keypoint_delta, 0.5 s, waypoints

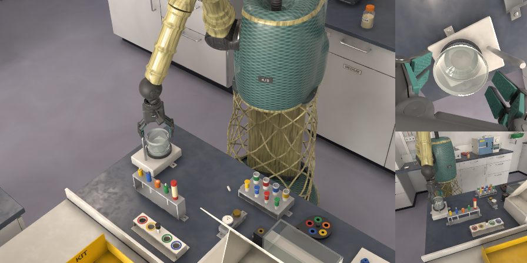R -227 1427 1587, 0 100 1, -99 1 -11, 101. Base. Camera 1556, -3 67 74, 100 5 0

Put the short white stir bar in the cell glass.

R554452464433500496566500504 B500500500
